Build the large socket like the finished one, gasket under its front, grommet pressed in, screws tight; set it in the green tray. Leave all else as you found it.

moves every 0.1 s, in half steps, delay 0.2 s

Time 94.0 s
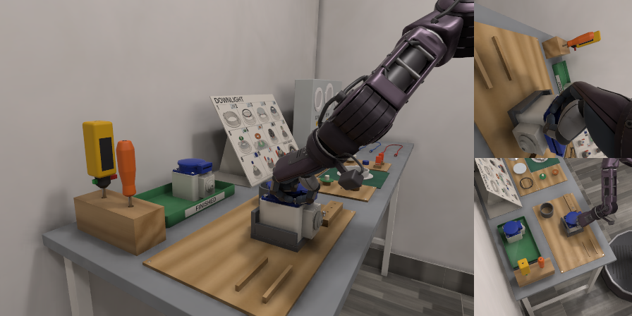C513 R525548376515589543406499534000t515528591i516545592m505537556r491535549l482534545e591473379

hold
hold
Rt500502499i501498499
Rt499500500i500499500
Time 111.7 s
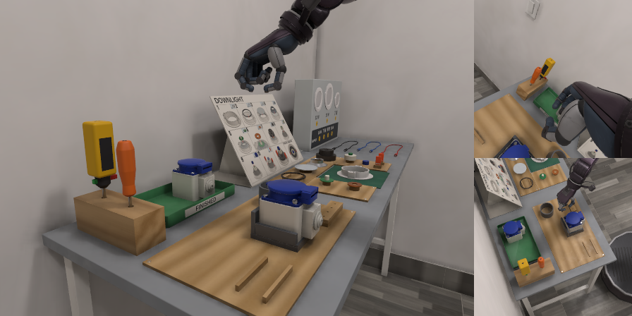C513 R510501389492598484406498535009t514524591i515555591m505536562r492534556l482533550e600442381

R541500523500508500500 B502505519
R542498523501508498500 B502504519
R546498525501508498500 B502505520
R547498527500510500500 B502505521
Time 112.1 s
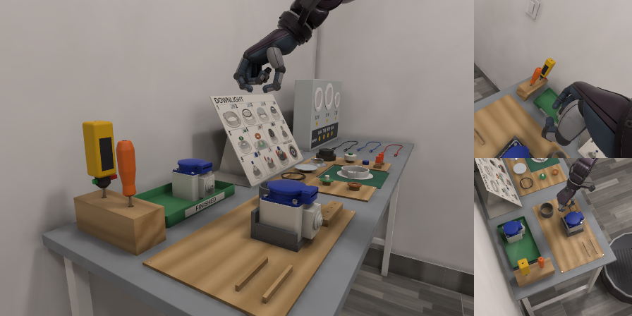C513 R509501389492598484406498535009t514524591i515555591m505536562r492534556l482533550e600442382

R548500526500510500500e547496501 B502505522
R549498528500510500500 B502505522
R553498530501510498500 B502506523
R553500530501510498500 B502506523
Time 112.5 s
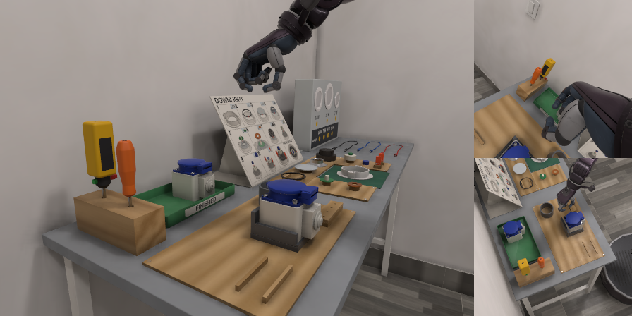C513 R509501389492598484406498535009t514524591i515555591m505536562r492534556l482533550e599442382

R553500530502510501500 B502506524
R555500530500510500500e555506502 B502506524
R557498531500510500500 B502506525
R555498530501510498500 B503506525
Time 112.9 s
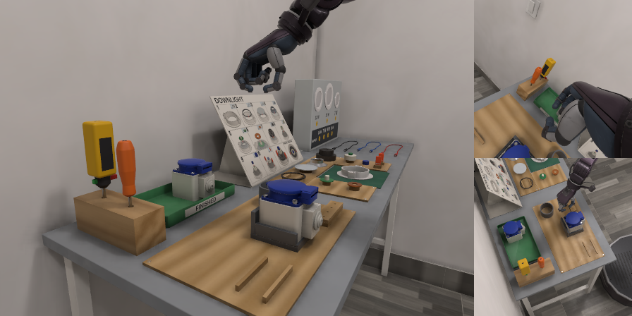C513 R509501388492598485406498535009t514524591i515555591m505536562r492534556l482533550e600443383

R554498532501510498500 B503506525
R556500533501510498500 B502506524
R556500533500512500500 B502506525
R557498531500512500500 B502506525
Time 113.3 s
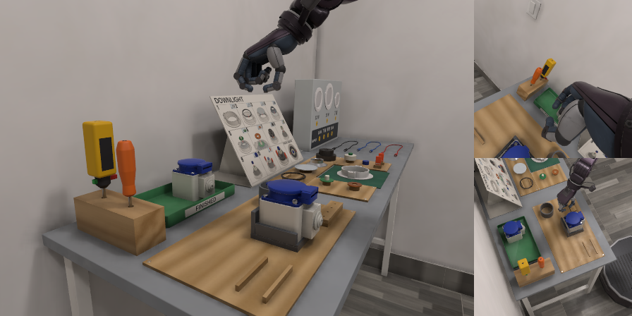C513 R509501388493599484406498534009t514524591i515555591m505536562r492534556l482533550e600446383

R555498530500510500500 B502506524
R554500532501510498500 B502506524
R555500530501510498500 B503505524
R551500529501510498500 B503505523
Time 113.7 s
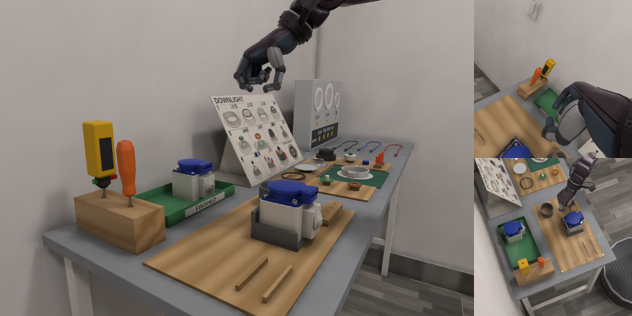C513 R509501388492598484406498535009t514524591i515555591m505536562r492534556l482533550e602454385

R550498531500510500500 B502506523
R549498528500510500500 B502506522
R548498526500508500500 B502505522
R546500525501508498500 B502505521
